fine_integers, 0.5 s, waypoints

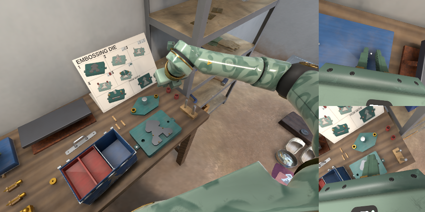R 508 -199 1086, 50 3 -87, 6 -100 0, 0. L 553 550 878, 53 21 -82, 35 -94 -1, 20. Base. Camera 101 -26 1499, 58 -21 -78, -34 -94 0
50835,-19852,108632,-30186,-945,-8099,0,55269,54968,87765,-28486,-5159,-8896,1959,0,0,0

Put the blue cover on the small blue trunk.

50835,-19875,108623,-30186,-944,-8097,0,55207,54997,88402,-28470,-5208,-8885,20,3,10,1
